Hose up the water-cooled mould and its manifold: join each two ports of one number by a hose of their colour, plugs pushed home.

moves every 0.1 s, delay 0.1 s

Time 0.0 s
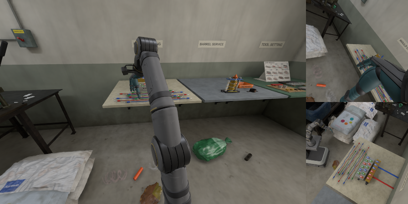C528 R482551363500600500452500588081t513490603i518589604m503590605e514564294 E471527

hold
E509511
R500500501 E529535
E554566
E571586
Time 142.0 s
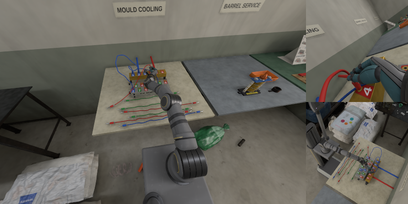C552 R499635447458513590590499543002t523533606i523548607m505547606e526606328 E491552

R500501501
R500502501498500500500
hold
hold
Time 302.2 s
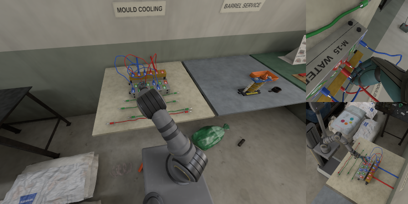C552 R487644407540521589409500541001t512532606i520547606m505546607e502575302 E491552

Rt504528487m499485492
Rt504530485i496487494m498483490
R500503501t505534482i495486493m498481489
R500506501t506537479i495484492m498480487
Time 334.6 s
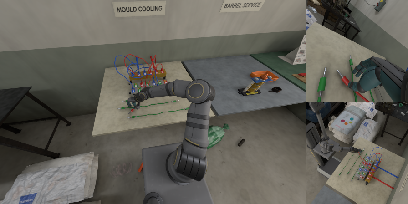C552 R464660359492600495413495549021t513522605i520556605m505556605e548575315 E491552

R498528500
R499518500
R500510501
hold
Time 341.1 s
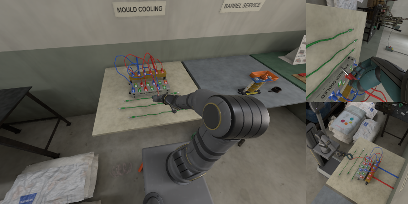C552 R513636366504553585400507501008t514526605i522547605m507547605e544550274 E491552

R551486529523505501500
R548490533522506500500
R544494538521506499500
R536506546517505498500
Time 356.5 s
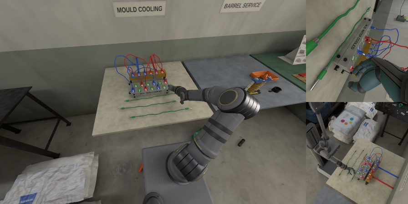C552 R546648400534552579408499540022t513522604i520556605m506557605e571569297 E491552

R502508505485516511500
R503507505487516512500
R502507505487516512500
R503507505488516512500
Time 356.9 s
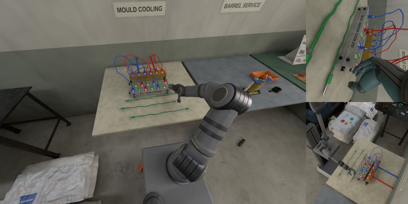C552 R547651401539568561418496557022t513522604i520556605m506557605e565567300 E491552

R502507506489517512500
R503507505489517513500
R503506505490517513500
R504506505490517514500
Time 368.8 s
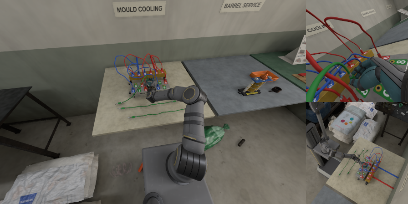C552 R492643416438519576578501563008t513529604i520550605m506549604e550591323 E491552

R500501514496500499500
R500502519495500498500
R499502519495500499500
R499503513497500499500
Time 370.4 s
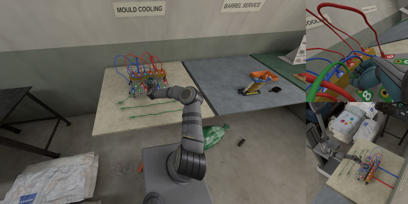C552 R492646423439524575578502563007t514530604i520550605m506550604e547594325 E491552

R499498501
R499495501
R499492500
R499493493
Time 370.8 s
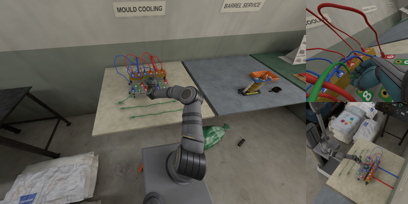C552 R492645423439524575578503563007t513530604i520550605m506550604e547593324 E491552

R500496486
R500499482
R500500484e508494496
R500500490
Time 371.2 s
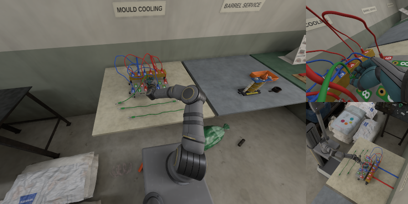C552 R492643419438524575578503563007t513530604i519550605m506550604e548590323 E491552

R499500495
hold
hold
hold
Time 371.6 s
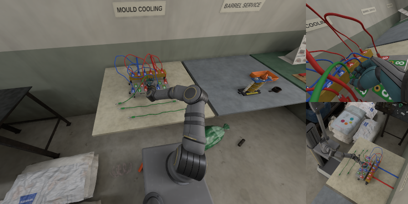C552 R492643416439524575578503563007t513530604i519550605m506550604e550589323 E491552

hold
R500501507
R499502512499500499500
R499502517
R498502517
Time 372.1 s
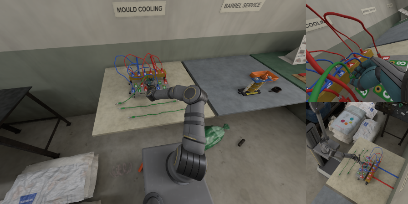C552 R492643417439524575578503563007t513530604i519550605m506550604e549590323 E491552

R499502512
R499504507t502520491
R500505503
R499506501
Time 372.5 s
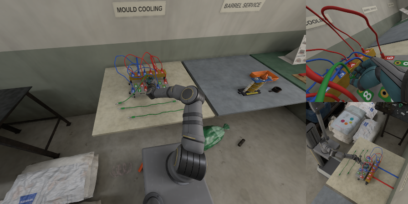C552 R492644422439525575578503563007t513530604i519550605m506550604e548592324 E491552

R499506501
R499506500
hold
hold
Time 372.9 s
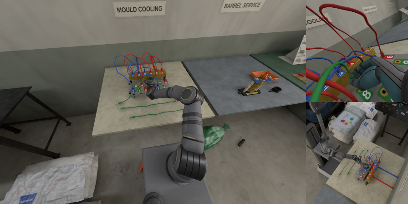C552 R492645422439525575578502563007t513530604i519550605m506550604e547593325 E491552

R499504501
hold
hold
R499501501
R499498501
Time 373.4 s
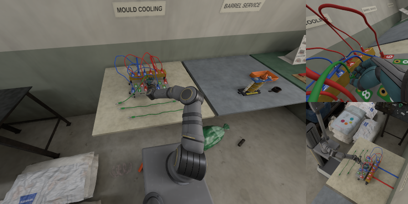C552 R492646422439525575578502563007t513530604i520550605m506550604e548593325 E491552

R499494501
R499492500
R499493494
R500496487
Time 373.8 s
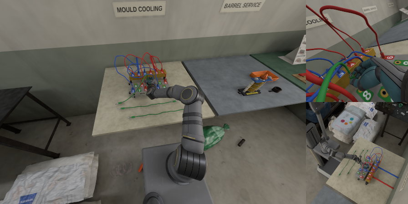C552 R492644422439525575578503563007t513530604i519550605m506550604e548592324 E491552

R500499484
R500500486
R500500491
hold
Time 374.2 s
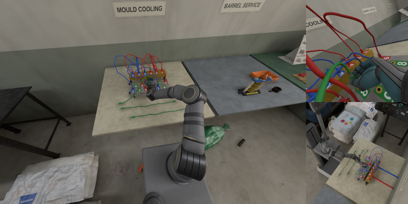C552 R492643417439525575578503563007t512530604i519550605m506550604e549589323 E491552

hold
hold
hold
R499502507497500499500
R500502512495500498500
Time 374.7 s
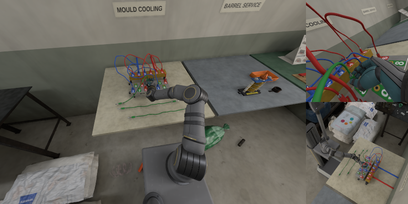C552 R492643416439525575578503563007t512530604i519550605m506550604e549588322 E491552

R500503517494500497500
R500503516494500497500
R500502512
hold
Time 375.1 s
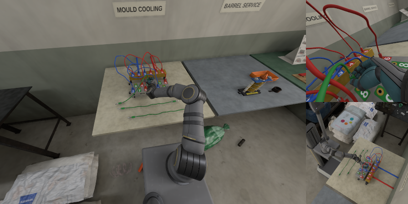C552 R492644420439531573578504563007t512530604i519550605m506550604e548589323 E491552

hold
hold
hold
hold
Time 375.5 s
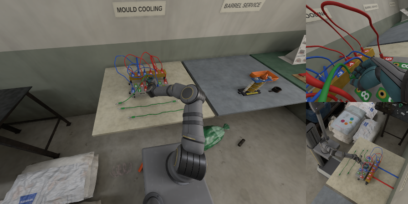C552 R493644421440533573578505562007t512530604i519550605m506550604e547589323 E491552

hold
hold
R499502501
R499503502
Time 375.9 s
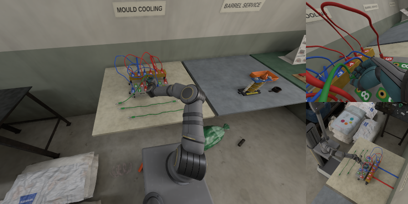C552 R493644421440533573578505562007t512530604i519550605m506550604e547589323 E491552

R499503502
R499504502
R499504501
R499505501
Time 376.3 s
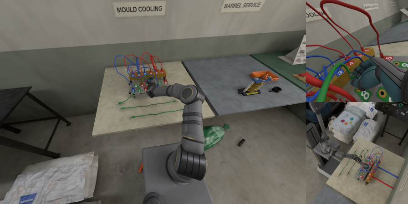C552 R492645422440533573578505562007t512530604i519550605m506550604e547590323 E491552

R500504501m499490495
R500505501
hold
hold
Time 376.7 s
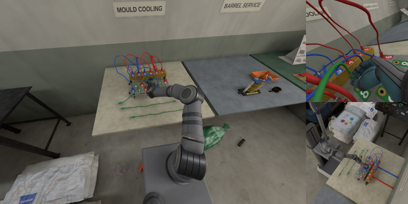C552 R492647422440533573578505563007t512530604i519550605m505550604e547591324 E491552

hold
hold
R499502502495499498500
R498503504492498497500
R498502504493498497500
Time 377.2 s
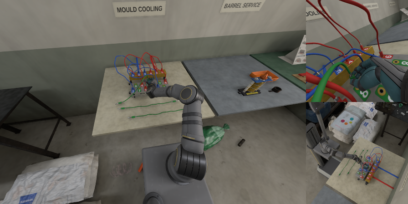C552 R492647422440534572578505563007t512530604i519550605m505550604e546591324 E491552

R498502503496499498500
R499502501
hold
hold
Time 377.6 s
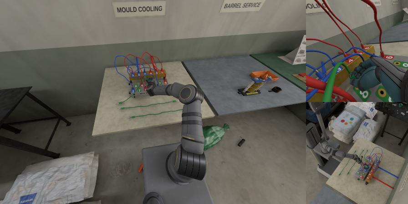C552 R492648423440540569577507563007t512530604i519550605m505550604e545589324 E491552

hold
R499501501t502514495i499492497m499493496
R499500501500500500500t501504499i500498499m500498499
R498500502504500501500t500499500i500501500m500501500
R498500502510500503500t500499500i500501500m500502500
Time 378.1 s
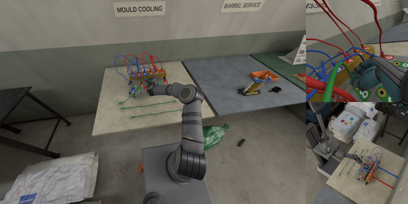C552 R492648423440540569577507563008t512529604i520550605m505550604e546589323 E491552

R498501502514500505500t500499499i500502500m500503500
R498501502514500505500t500498500i500502500m500503500
R498501502510500504500t500497500i499504500m500504501
Rt500497500m500503500
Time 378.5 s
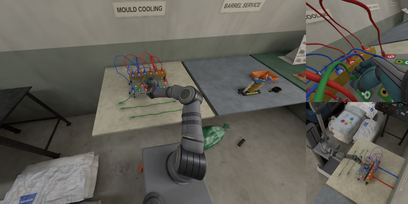C552 R492647423438528574577502564013t512527604i520552605m505553604e546593325 E491552

Ri500502500
Rt500499500m500502500
hold
hold
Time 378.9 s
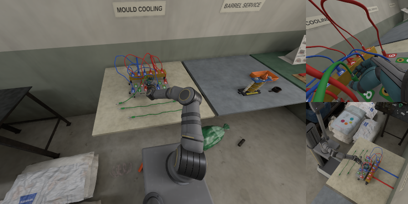C552 R491647423438523575577500564018t512524604i519555605m505555604e546595325 E491552

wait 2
Rm501502500
hold
R500500501
R500497501
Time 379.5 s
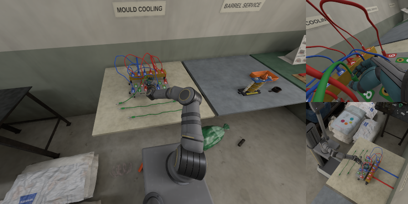C552 R491647423438523575577500564019t512524604i520555605m506555604e546595325 E491552

R501494500
R501492499m500501501
R501491499t500499500
R501491499e505496498
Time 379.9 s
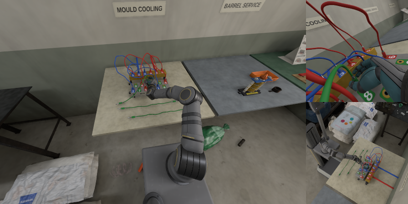C552 R492645423438523575577500564019t512524604i520555605m506556605e547594325 E491552

R501492499i500501500
Rt501499501m499501501
hold
Rm499500500
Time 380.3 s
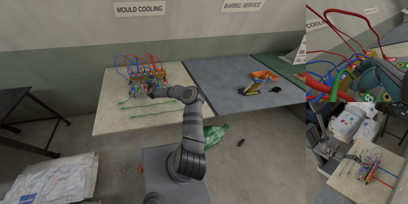C552 R492642422438523575577500564021t512523604i520556605m505557606e548592324 E491552

Rm500499499
hold
Rt500504500i500497500m501496500
Rt500506500i500495500m500495500
hold
Rt500506500i500495500m500495500
Rt500505500i500495500m500495500
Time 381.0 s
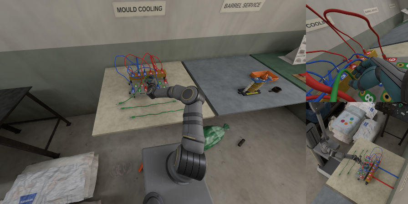C552 R492642422438523575577500564013t513527605i520552605m505552605e548592324 E491552

Rt500505500i500495500m500495500
Rt500501500i500495500m500499500
Ri500495500
Ri500495500m500500499
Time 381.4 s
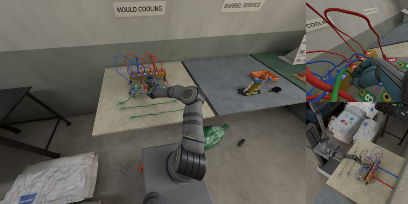C552 R492642422438523575577500564005t513530605i520547605m505549606e548592324 E491552

Rt500501499i500494499
Ri500494498
Rt500510497i499495498m500496498
Rt501520493i497492497m499492497
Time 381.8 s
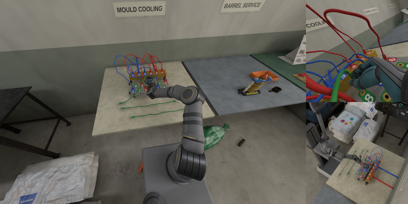C552 R492642422438523575577500564005t513528605i521542606m505549605e548592324 E491552

Rt502522491i497492496m499491496
Rt502521492
hold
hold
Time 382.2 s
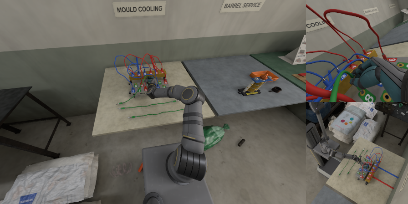C552 R492642422438523575577500564001t513531604i521542605m505547604e548592324 E491552

Rt502521491i496490496m500492496
Rt503524489i496488495m500490495
Rt503528486i495486494m500488494
Rt502521491i496490496m499492496
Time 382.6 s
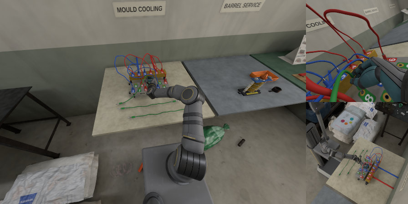C552 R492642422438523575577500564001t513532604i521543605m505547604e548592324 E491552

Rt501519492i495492497m499493497
Rm498493497
Rt502521492i496490496
Rt503522490i496489495m499492496
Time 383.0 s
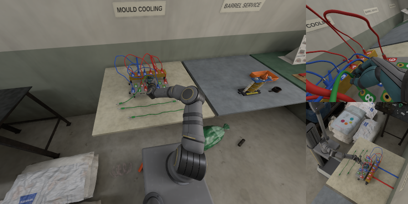C552 R492642422438523575577500564000t513532605i521542606m506547604e548592324 E491552

R499501502t503523490m499491496
R499502504t504527488i496486494m499489495
R498504505t504528486m498488494
R498508505t504529486m498488494
R498514503t504532483i493484492m498486493
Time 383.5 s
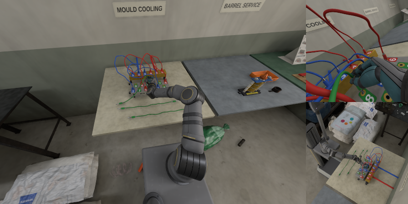C552 R492643423438523575577500564000t513532605i522542606m506547605e548593324 E491552

R498519501t505535480i493483491m500485491
R498520501500500500500t505538477i492481490m499483490
R499522501t506539475i492480489
R499525501t506539476
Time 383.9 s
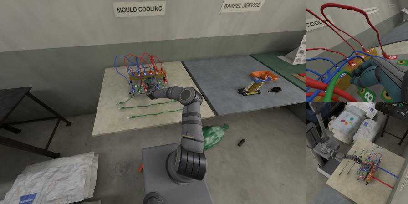C552 R492645424438522575577500564000t513533605i521542606m507547604e547595326 E491552

R499523501
hold
hold
hold
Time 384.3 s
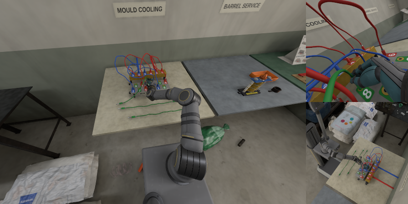C552 R492648425438521576577499563000t513533605i521543606m506547605e546598327 E491552

hold
R500511501
R500506501
R500501501
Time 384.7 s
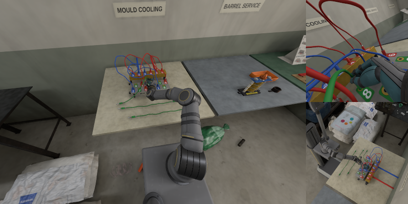C552 R492648425438522576577499563000t513533605i521543606m506547605e546598327 E491552

R500498501
R500497501
R499497501
Rt506538476
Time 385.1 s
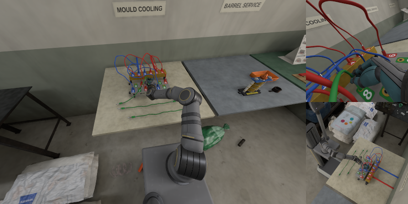C552 R492647424438523575577500564000t513533605i521543606m505547605e547596326 E491552

hold
hold
hold
R500498501
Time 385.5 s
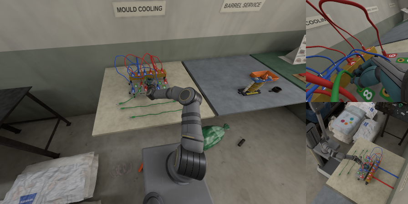C552 R492647424438523575577500564000t513533605i521543606m505546605e547596325 E491552

R500497501
R500496501t505536478i493480490m499483491
Rt504530484i494484492m499487493
Rt505532481i494483491m499486492
Rt506536478i493481490m498485491
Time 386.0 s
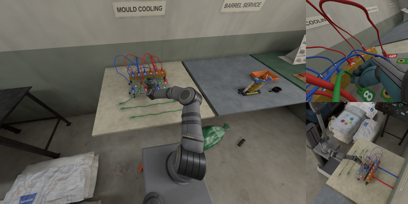C552 R492647424438523575577500564000t512534604i521541605m507544604e547595325 E491552

Rt506538476m496485491
Ri492481489m497484490
hold
Rt506537477i493481490m498484491
Rt504526486i496490494m499491494
Rt502504497i500505499m500503499
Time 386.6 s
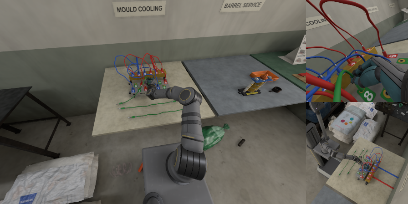C552 R492646424438523575577500564000t512534604i521541605m506545604e547596325 E491552

Rt501490500i500514500m500511501
Rt501487501i499517501m500511502
Rt503487501i499514501m499510502
Rt501493500i499506500m499505500
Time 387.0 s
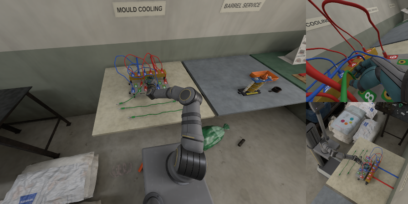C552 R492645424438523575577500564016t513525604i521554605m506554605e547595325 E491552

Rt500498500i499501500m499503500
Rt500501500i500499500
R500504500
hold
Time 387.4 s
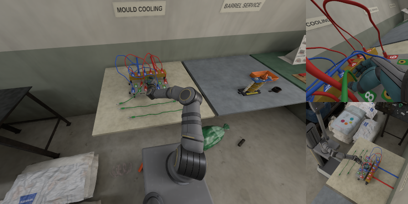C552 R492645424438523575577500564022t513521605i520557605m505556605e547595325 E491552

R500505500m499502501
R500504500
hold
hold
